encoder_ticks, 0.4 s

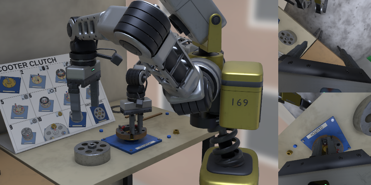R joints 97 55 -114 133 -100 74 -49, 312 -190 69, 1 0 -100, 79 61 1, 18. L joints -13 129 34 123 -50 82 -133, 319 248 296, 0 0 -100, 0 100 0, 110. Torso joints 432. Base. Camera -76 1138 618, 26 -92 -28, -96 -27 -1
3152,2675,752,3560,910,2889,1485,18,1897,3515,2436,3450,1483,2980,532,110,432,0,0,2048

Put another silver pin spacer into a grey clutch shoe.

3243,2776,813,3572,1033,2976,1370,21,1897,3516,2437,3450,1483,2980,532,110,432,0,0,2048
